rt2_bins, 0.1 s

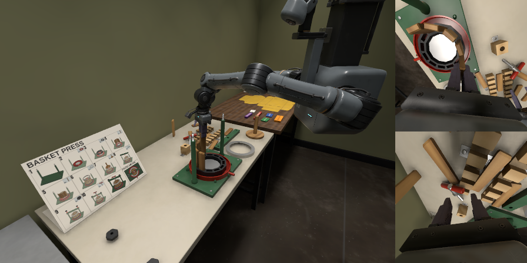R 611 -343 102, 33 37 -87, -94 11 -31, 46. L 566 -38 189, 0 -1 -100, 49 -87 0, 11. Base. Camera 516 904 664, 7 -90 -44, -100 -7 -2

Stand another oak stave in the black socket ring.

0 134 122 125 115 132 132 131 128 128 128 128 128 128 255 128 128 128
